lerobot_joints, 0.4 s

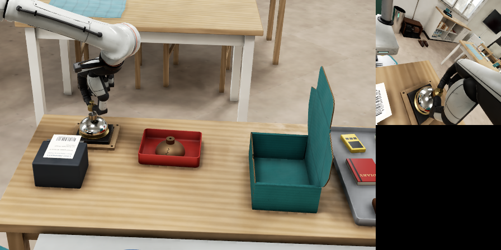R joints -9 21 89 -3 110 -160, 515 183 94, -1 0 -100, -61 79 1, 9, tips 25 45 154, 25 86 156, 9 64 88, -14 60 80, -31 59 73. Torso joints 369. Base. Camera 864 -1222 887, -5 86 -51, 100 7 3
{"j1.pos": -9.1, "j2.pos": 20.7, "j3.pos": 89.0, "j4.pos": -3.4, "j5.pos": 110.2, "j6.pos": -159.6, "grip.pos": 7, "thumb_x.pos": 24.7, "thumb_y.pos": 44.7, "thumb_z.pos": 154.1, "index_x.pos": 25.1, "index_y.pos": 86.0, "index_z.pos": 156.0, "middle_x.pos": 9.2, "middle_y.pos": 63.9, "middle_z.pos": 88.5, "ring_x.pos": -14.0, "ring_y.pos": 60.4, "ring_z.pos": 79.9, "little_x.pos": -31.1, "little_y.pos": 59.4, "little_z.pos": 72.5, "t1.pos": 369.0, "forward.pos": 0.0, "left.pos": 0.0, "turn_left.pos": 0.0}

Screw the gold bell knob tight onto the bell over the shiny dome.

{"j1.pos": -9.2, "j2.pos": 20.9, "j3.pos": 89.7, "j4.pos": -2.7, "j5.pos": 109.1, "j6.pos": -159.4, "grip.pos": 0, "thumb_x.pos": 25.6, "thumb_y.pos": 52.5, "thumb_z.pos": 151.5, "index_x.pos": 26.1, "index_y.pos": 78.2, "index_z.pos": 152.4, "middle_x.pos": 9.3, "middle_y.pos": 63.3, "middle_z.pos": 88.8, "ring_x.pos": -14.1, "ring_y.pos": 60.0, "ring_z.pos": 80.0, "little_x.pos": -30.3, "little_y.pos": 59.0, "little_z.pos": 72.9, "t1.pos": 369.0, "forward.pos": 0.0, "left.pos": -0.1, "turn_left.pos": 0.0}
